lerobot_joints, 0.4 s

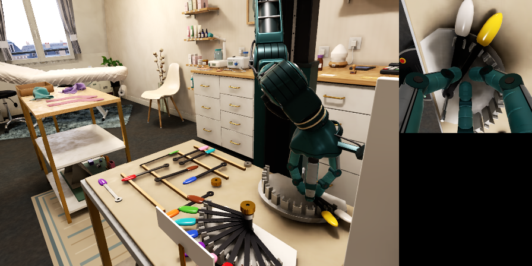R joints -30 33 62 40 -102 82, 447 295 55, 1 1 -100, 70 -71 0, 12, tips 0 -15 152, 12 7 152, -12 7 152. Torso joints 731. Base. Camera 942 424 377, -71 -61 -35, -63 77 -6
{"j1.pos": -30.4, "j2.pos": 33.1, "j3.pos": 61.8, "j4.pos": 39.6, "j5.pos": -102.2, "j6.pos": 81.6, "grip.pos": 8, "thumb_x.pos": 0.0, "thumb_y.pos": -15.0, "thumb_z.pos": 152.2, "index_x.pos": 12.3, "index_y.pos": 7.1, "index_z.pos": 152.5, "middle_x.pos": -12.2, "middle_y.pos": 7.0, "middle_z.pos": 152.1, "t1.pos": 730.9, "forward.pos": 0.0, "left.pos": 0.0, "turn_left.pos": 0.0}

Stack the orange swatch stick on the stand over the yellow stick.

{"j1.pos": -30.2, "j2.pos": 33.2, "j3.pos": 63.0, "j4.pos": 39.7, "j5.pos": -103.3, "j6.pos": 82.3, "grip.pos": 10, "thumb_x.pos": 0.0, "thumb_y.pos": -15.7, "thumb_z.pos": 152.4, "index_x.pos": 13.6, "index_y.pos": 7.8, "index_z.pos": 152.9, "middle_x.pos": -13.5, "middle_y.pos": 7.8, "middle_z.pos": 152.4, "t1.pos": 730.9, "forward.pos": 0.0, "left.pos": 0.0, "turn_left.pos": 0.0}
